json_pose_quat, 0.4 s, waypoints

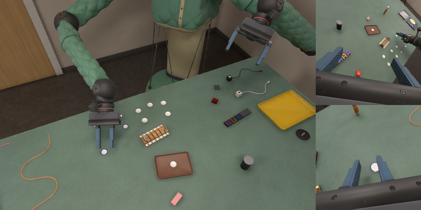R 1016 87 41, 74 39 -55, 44 -90 -4, 36. L 579 441 266, 81 -14 -57, -2 -98 22, 110. Camera 1319 444 766, -59 -28 -76, -42 91 0
{"right": {"position": [1.016, 0.087, 0.041], "rotation": [0.125, -0.859, -0.191, -0.459], "gripper": 0.036}, "left": {"position": [0.579, 0.441, 0.266], "rotation": [0.100, 0.885, 0.043, 0.452], "gripper": 0.110}}

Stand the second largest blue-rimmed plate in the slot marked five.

{"right": {"position": [1.024, 0.080, 0.031], "rotation": [0.122, -0.841, -0.207, -0.485]}, "left": {"rotation": [0.100, 0.885, 0.043, 0.453]}}
